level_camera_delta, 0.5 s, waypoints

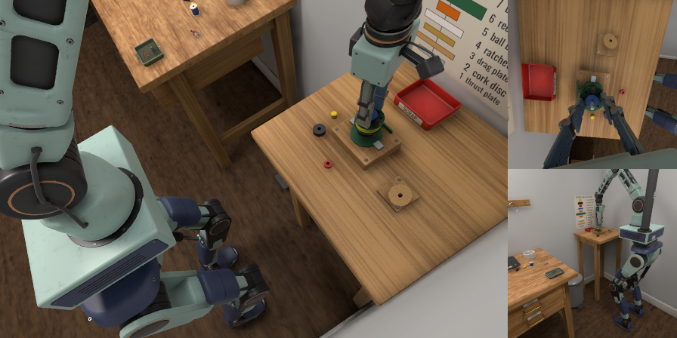R 128 538 390, 0 100 -1, -62 -1 -79, 39. Base. Camera 1479, -17 87 46, 98 19 0

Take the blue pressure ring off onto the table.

R500500500500500500482 B499500500
